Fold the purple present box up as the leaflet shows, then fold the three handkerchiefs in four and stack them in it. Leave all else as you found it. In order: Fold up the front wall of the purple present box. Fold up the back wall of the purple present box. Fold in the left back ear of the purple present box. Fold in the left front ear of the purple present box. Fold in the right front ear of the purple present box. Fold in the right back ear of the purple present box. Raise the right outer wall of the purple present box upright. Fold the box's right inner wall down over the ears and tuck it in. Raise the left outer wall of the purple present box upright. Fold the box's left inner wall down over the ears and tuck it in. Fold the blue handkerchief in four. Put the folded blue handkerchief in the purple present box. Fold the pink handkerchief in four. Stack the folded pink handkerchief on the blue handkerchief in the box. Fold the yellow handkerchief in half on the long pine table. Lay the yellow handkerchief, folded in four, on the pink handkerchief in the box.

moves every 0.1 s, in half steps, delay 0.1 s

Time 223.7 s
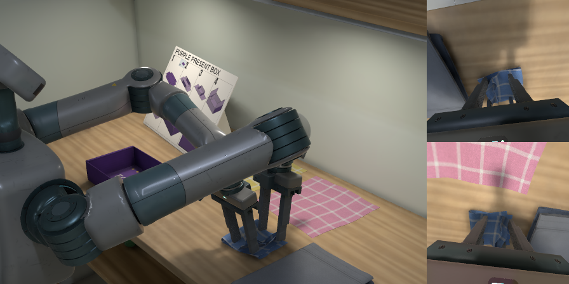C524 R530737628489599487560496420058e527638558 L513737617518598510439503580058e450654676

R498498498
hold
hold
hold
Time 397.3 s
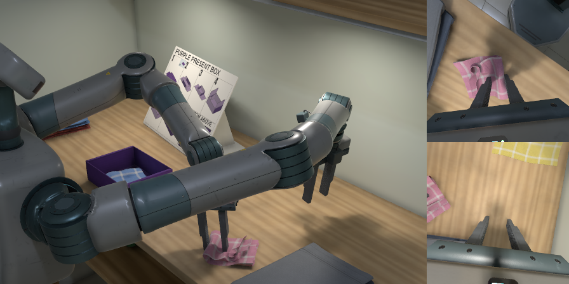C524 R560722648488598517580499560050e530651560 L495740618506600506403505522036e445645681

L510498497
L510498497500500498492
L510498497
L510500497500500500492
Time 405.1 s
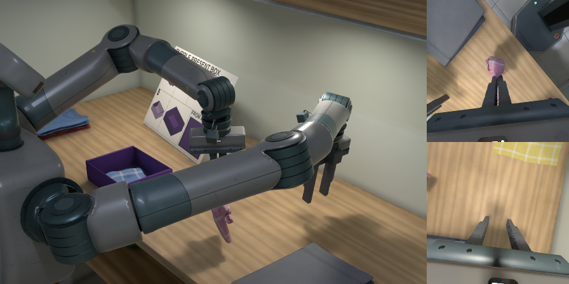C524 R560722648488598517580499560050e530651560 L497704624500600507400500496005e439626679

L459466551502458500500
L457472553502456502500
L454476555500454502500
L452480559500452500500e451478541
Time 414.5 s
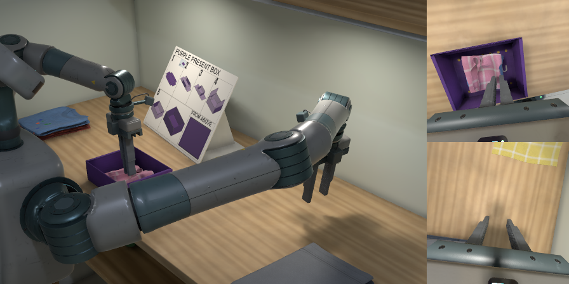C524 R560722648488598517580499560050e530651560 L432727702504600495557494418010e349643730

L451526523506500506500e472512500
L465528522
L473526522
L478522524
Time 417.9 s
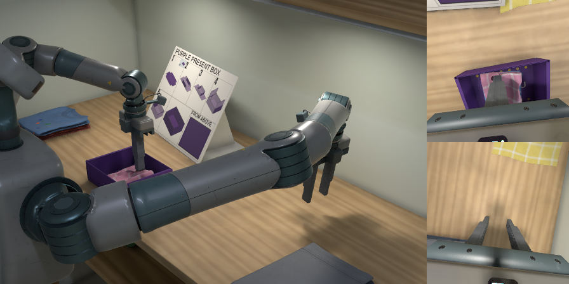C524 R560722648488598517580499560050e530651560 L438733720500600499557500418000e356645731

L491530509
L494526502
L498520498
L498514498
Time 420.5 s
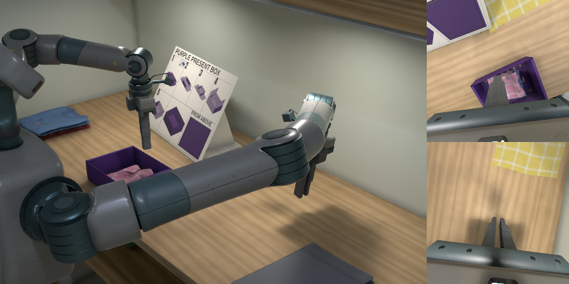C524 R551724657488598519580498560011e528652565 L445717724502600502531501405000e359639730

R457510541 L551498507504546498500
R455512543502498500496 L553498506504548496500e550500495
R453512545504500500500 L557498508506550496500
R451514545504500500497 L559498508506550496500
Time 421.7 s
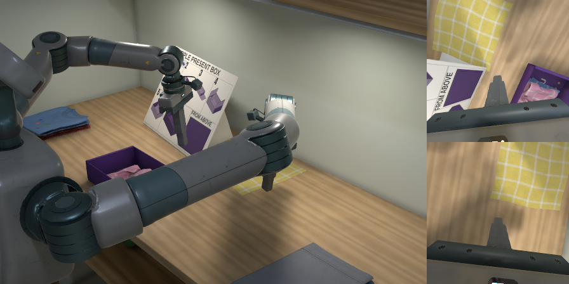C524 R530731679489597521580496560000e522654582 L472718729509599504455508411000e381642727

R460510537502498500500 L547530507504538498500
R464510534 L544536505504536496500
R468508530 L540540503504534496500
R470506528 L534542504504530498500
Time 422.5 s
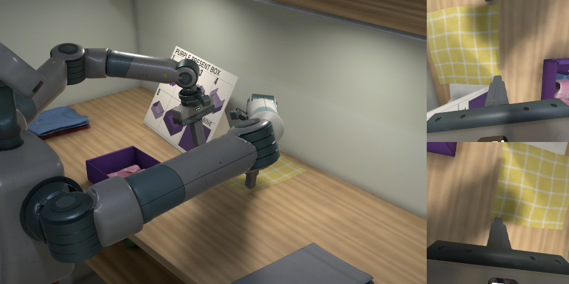C524 R519735691489597522580496560000e516657592 L486729731513599503425512435000e392650726

R481504515 L514536501
R483504513 L508532499
hold
hold
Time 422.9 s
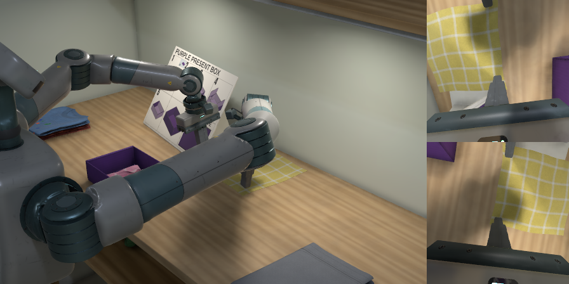C524 R516735694489597522579496561000e514658595 L489735732514599503421513440000e395654725

R498498498
L500498496
hold
hold
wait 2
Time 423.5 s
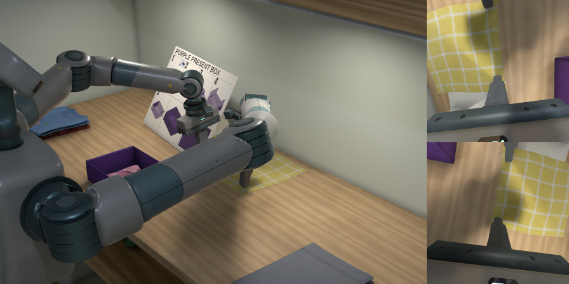C524 R515736694489597522580495560000e513658595 L489737732514599503421513440000e395655725

R500496494
hold
hold
R500498496
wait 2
R500508498502502498500 L500504498508500499500e510494495
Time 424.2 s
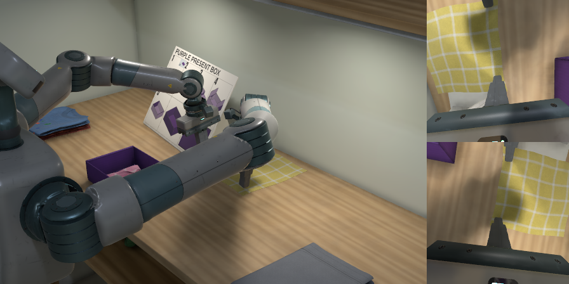C524 R516736694489597522580495560000e514658595 L489737732514599503421513440000e395655725

R498516498 L500510498512500499500
R498520498 L500514498512502497500
R500520498 L500514498
R500514498 L500512498
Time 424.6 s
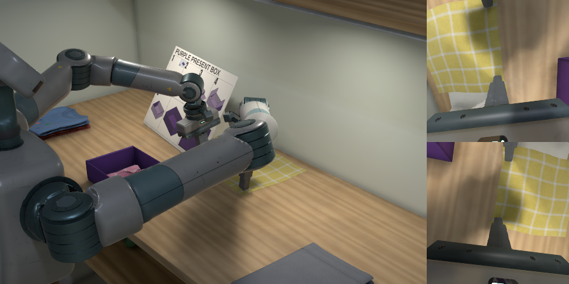C524 R515738694490597523580494560000e514658595 L489738732514599507421516441000e395654725

R500510496 L500508498502500500500
R500504494 L500504494
R501502490 L501500490
R505502484 L505500486
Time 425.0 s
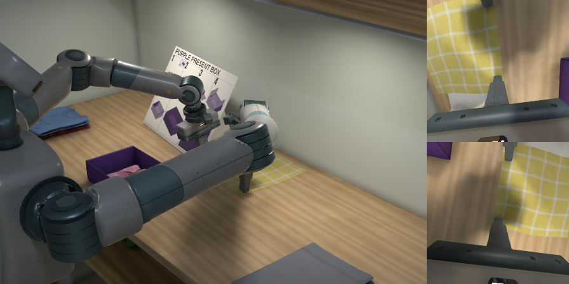C524 R515739694490597523580494560000e514660595 L489740732515598509421517441000e395654725

R507502478 L507500480
R510502467 L508500469
R509502459 L509500459
R509502451 L509500449
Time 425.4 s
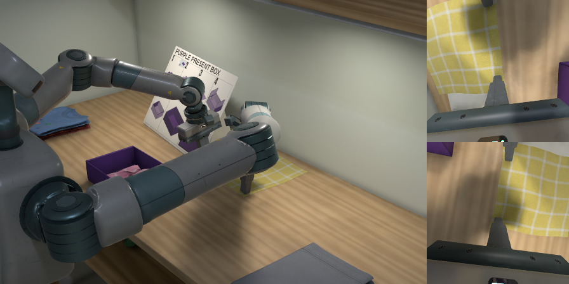C524 R516739691490597523580494560000e516659592 L490740729515598509421517441000e396654725

R508502447 L508500447
R505502458e518494471 L505500458
Re509498485
hold
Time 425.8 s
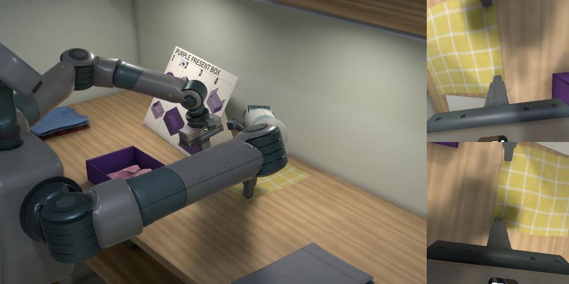C524 R518739685490597523580494560000e520657585 L491740722515598509421517441000e398653724

hold
hold
R501502484 L501500486
R502502470 L504500472
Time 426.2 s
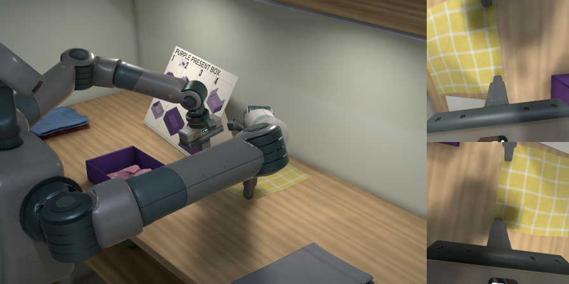C524 R518739684490597523580494560000e520657584 L491740721515598509421517441000e399653724

R502502448 L504500448
R501502430 L501500430
R496502412 L496500410
R489502399 L487500401e523486486
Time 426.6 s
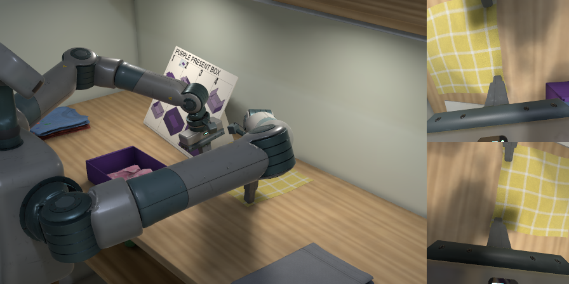C524 R518739676490597523580494560000e523655579 L492740714515598509421517441000e400653723

R477502391e532478410 L477500391
R466502388e528476410 L467500390
R453502391e522474414 L455500393
R443502396 L445500397
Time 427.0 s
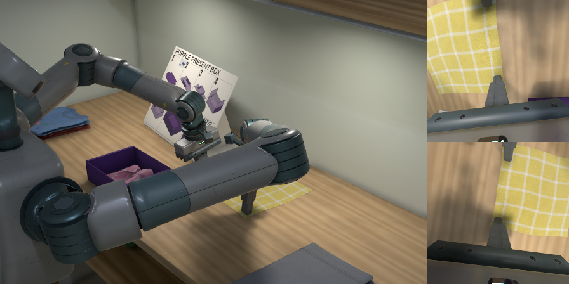C524 R515739660491597523580493560000e528651564 L488740698515598510421518441000e402649721

R436502406 L438500408
R434502414 L434500418
R437502428 L437500430
R444502442 L444500444
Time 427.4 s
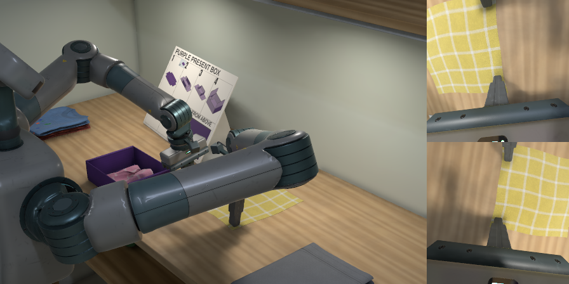C524 R506739646491597523580493560000e531647553 L479740683515598510421518441000e401647721

R455502457 L457500459
R466502470 L468500474
L481500485e498496500
hold
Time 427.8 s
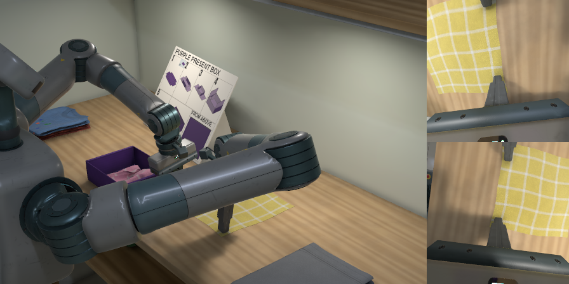C524 R499739639490597523580494560000e531646548 L472740677515598509421518441000e400646722

hold
hold
hold
R498492498e498492502 L500490500
R500482500498500500510 L502478502498500502510
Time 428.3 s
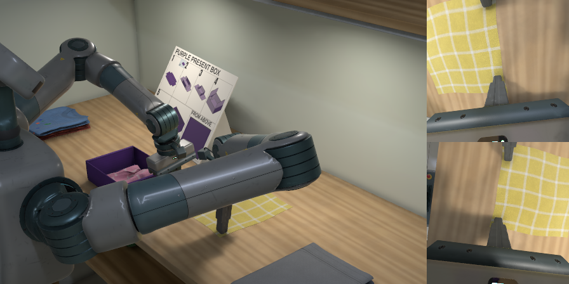C524 R498739639490597523580494560000e531646548 L472740676515598509421517441000e400645722

R506472504498500500507 L507468508496500502507
R515468509496500498508 L513464515494500504508
R523474514496500498500 L517472521494500504500
R531484518494500496523 L524480528492500507514
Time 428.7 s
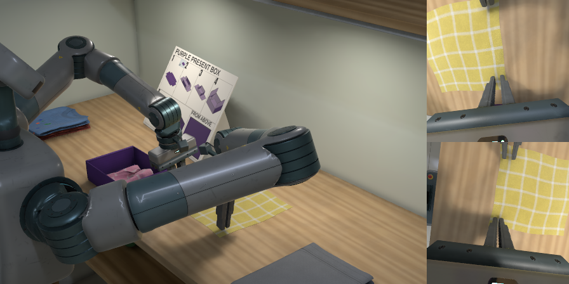C524 R499736639490597522580495560005e531643548 L473736677513599507421515441014e399644722

R540492521492500497500 L528490534492500507500
R546496525490500495514 L535496542493500509514
R552498529488500495500 L539498545493500509500
R554498530488500495509 L541498547493500509509
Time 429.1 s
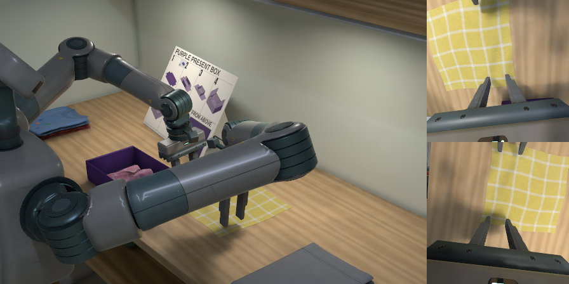C524 R506735643492598517580496560042e530643552 L478734684509600503420509440042e399645722

R556500530488502495500 L539500547492500507500
R552502529488502495505 L537502546492500507505
R546506525490500495500 L535506540494500504500e524520492
R540508521490500495500 L530510536494500504500e525516490
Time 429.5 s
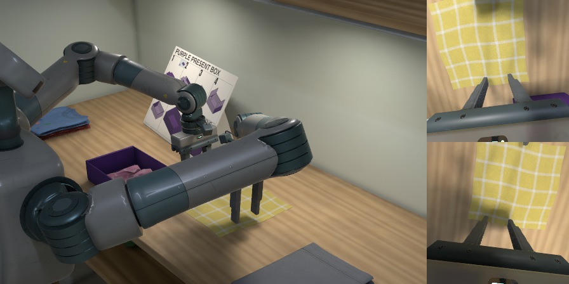C524 R515735648494599510580499560056e528644559 L484734691504600498420502440056e402648721

R533510516492500495500 L524512528e522518493
R525510514494500494500 L520512523e520514493
R517506509496500496500 L511510513e516514495
hold
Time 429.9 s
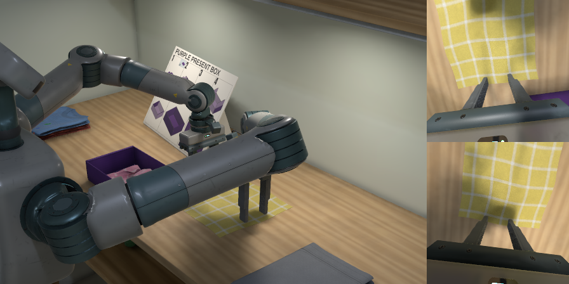C524 R520737651497600505580500560056e527645565 L488736696503600496420500440056e405650720

hold
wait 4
R500498500 L498498500
hold
hold
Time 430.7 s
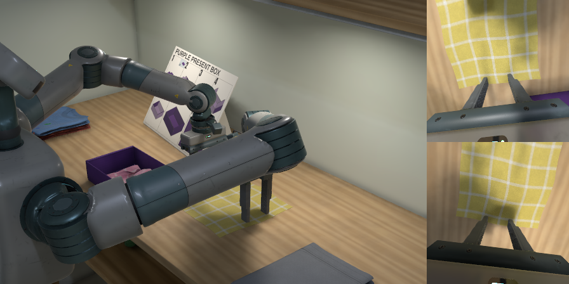C524 R521737652497600504580500560056e526646567 L489737697503600496420500440056e406651720

hold
R498508500500508500500 L500506498500508500500
R496514500500514500500e497506512 L500514496500514500500
R496520500500514500500e497506512 L502518496500514500500
R496516500 L500516498
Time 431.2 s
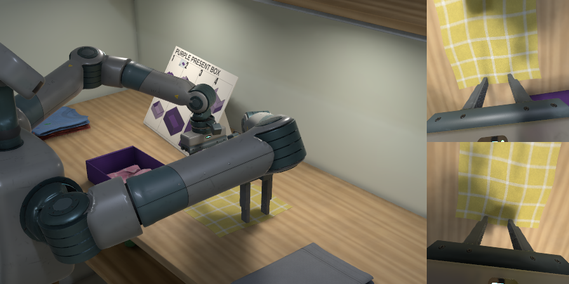C524 R521738652497600504582500558056e526646567 L489738697503600496418500443056e406651720

R498510500 L500510498
hold
hold
R498502498500500500492 L498500498500500500492
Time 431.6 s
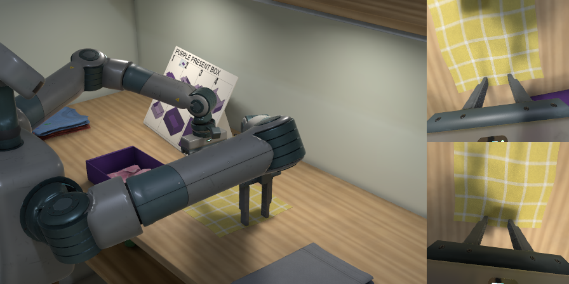C524 R521740652497600504584500554056e526646568 L489740697503600496416500446056e407653720

hold
hold
hold
hold
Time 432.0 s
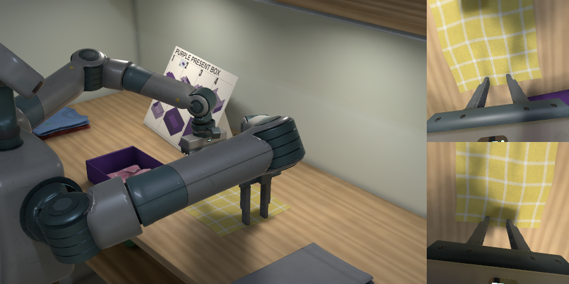C524 R521740652497600504584500554048e526646568 L489740696503600496416500446048e407653720

hold
hold
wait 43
R500500498500500500492 L500500498500500500491
hold
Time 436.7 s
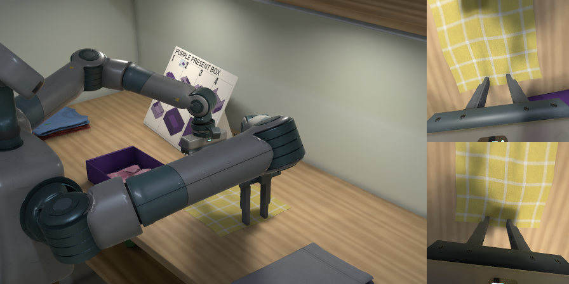C524 R521740652497600504584500554048e526646568 L489740696503600496416500446048e407653720

R500502498500500500492
hold
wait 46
R498500498500500500492 L498500498498500500493
hold
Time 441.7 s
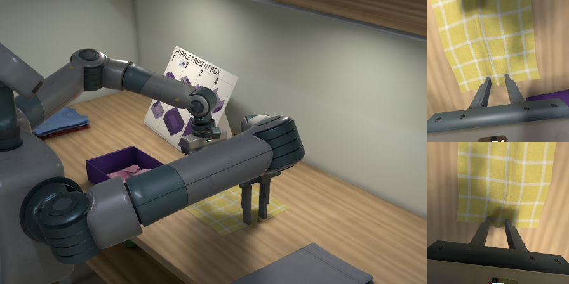C524 R521740652497600504584500554040e526646568 L489740696503600496416500446039e407653720

hold
L498500500500500500500
hold
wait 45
R500502500500500500492 L498500498500500500492
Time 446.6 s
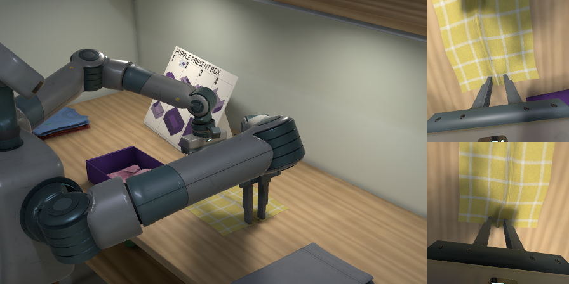C524 R521740652497600504584500554032e526646568 L489740696503600495416500446032e407653720

hold
hold
hold
hold
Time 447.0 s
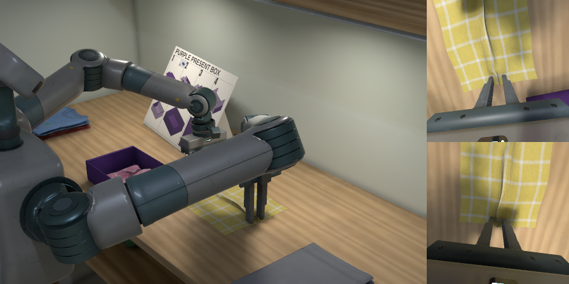C524 R521740652497600504584500554024e526646568 L489740696503600495416500446024e407653720

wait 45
R498500498500500500492 L500500500500500500491
hold
hold
hold
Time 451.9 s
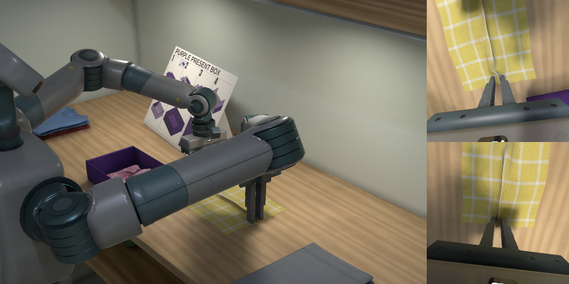C524 R521740652497600504584500554017e526646568 L489740697503600495416500446015e407653720

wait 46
R500500498500500500493 L498500498500500500494
hold
R500500498500500500497 L498500498500500500497
hold
